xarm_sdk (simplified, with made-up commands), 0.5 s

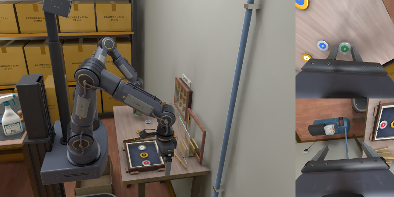R 399 -379 202, 0 0 -100, 0 100 0, 110. L 395 336 46, 0 0 -100, -63 78 0, 42. Base. Camera 179 -1153 876, 17 89 -43, 98 -18 1
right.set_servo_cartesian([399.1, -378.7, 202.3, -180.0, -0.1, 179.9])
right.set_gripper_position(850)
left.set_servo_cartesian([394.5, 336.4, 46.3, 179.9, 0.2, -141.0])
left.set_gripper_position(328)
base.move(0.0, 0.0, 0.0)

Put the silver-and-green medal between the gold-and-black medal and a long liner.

right.set_servo_cartesian([399.0, -378.7, 202.2, -180.0, -0.1, 179.9])
left.set_servo_cartesian([371.6, 215.3, 67.5, 179.8, 0.2, -152.5])
left.set_gripper_position(252)
